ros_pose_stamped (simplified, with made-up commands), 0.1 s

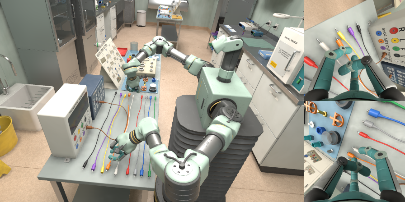R 485 -290 926, -9 -45 -89, 12 88 -45, 31, tips 0 28 102, 18 10 147, -18 10 147. L 525 264 925, 70 0 -72, 72 1 70, 24, tips 0 -29 103, 14 -8 147, -14 -8 146. Base. Camera 357 798 1614, 0 -82 -58, -100 -6 7
right_pose: {position: {x: 0.4852, y: -0.2901, z: 0.9264}, orientation: {x: -0.069, y: -0.970, z: 0.232, w: 0.028}}
right_gripper: {position: 0.0308}
right_thumb: {thumb_x: 0.0000, thumb_y: 0.0285, thumb_z: 0.1025}
right_index: {index_x: 0.0184, index_y: 0.0101, index_z: 0.1467}
right_middle: {middle_x: -0.0183, middle_y: 0.0099, middle_z: 0.1469}
left_pose: {position: {x: 0.5248, y: 0.2637, z: 0.9252}, orientation: {x: 0.650, y: 0.661, z: 0.265, w: 0.266}}
left_gripper: {position: 0.0241}
left_thumb: {thumb_x: 0.0000, thumb_y: -0.0287, thumb_z: 0.1027}
left_index: {index_x: 0.0139, index_y: -0.0077, index_z: 0.1467}
left_middle: {middle_x: -0.0136, middle_y: -0.0077, middle_z: 0.1463}
base: {forward: 0.0000, left: 0.0000, turn_left: 0.000}

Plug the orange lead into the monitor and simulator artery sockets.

right_pose: {position: {x: 0.4859, y: -0.2884, z: 0.9254}, orientation: {x: -0.073, y: -0.967, z: 0.241, w: 0.029}}
right_gripper: {position: 0.0309}
right_thumb: {thumb_x: 0.0000, thumb_y: 0.0286, thumb_z: 0.1023}
right_index: {index_x: 0.0183, index_y: 0.0096, index_z: 0.1465}
right_middle: {middle_x: -0.0182, middle_y: 0.0100, middle_z: 0.1468}
left_pose: {position: {x: 0.5215, y: 0.2628, z: 0.9247}, orientation: {x: 0.618, y: 0.691, z: 0.277, w: 0.252}}
left_gripper: {position: 0.0240}
left_thumb: {thumb_x: 0.0000, thumb_y: -0.0286, thumb_z: 0.1028}
left_index: {index_x: 0.0137, index_y: -0.0072, index_z: 0.1466}
left_middle: {middle_x: -0.0136, middle_y: -0.0083, middle_z: 0.1455}
base: {forward: 0.0002, left: 0.0000, turn_left: 0.000}
